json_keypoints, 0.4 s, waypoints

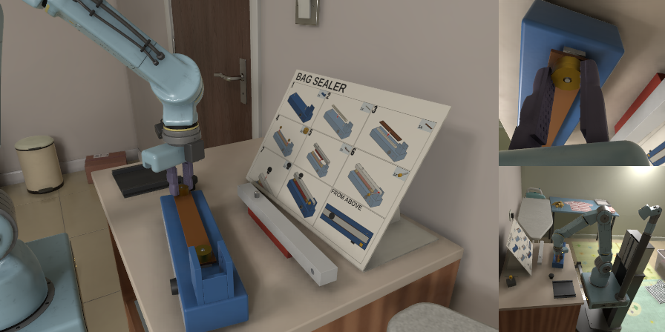R 408 -52 76, -2 0 -100, 94 34 -1, 23. Base. Camera 211 -688 398, 43 81 -40, 88 -48 -2
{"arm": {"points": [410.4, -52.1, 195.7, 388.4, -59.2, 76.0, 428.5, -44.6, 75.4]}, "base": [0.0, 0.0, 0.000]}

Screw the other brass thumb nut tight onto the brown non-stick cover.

{"arm": {"points": [412.0, -63.2, 186.6, 401.1, -58.2, 66.8, 418.7, -67.6, 66.5]}, "base": [0.0, -0.1, 0.000]}
